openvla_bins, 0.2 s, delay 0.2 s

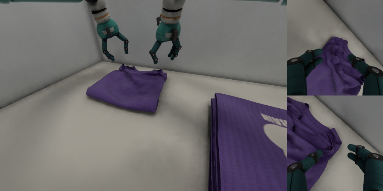R 90 -168 429, 5 48 88, 92 -36 15, 60, tips 0 -39 145, 12 38 147, -12 38 147. L -127 -215 493, 20 54 81, 92 -40 4, 60, tips 0 39 146, 12 -38 147, -12 -38 147. Base. Head 10 38. Camera 246, 0 -79 -62

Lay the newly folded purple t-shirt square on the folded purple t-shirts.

128 131 128 127 138 148 134 128 127 128 128 129 128 128 128 128 126 130 129 131 140 148 134 128 129 128 128 127 128 128 127 128 128 128 128 128 128
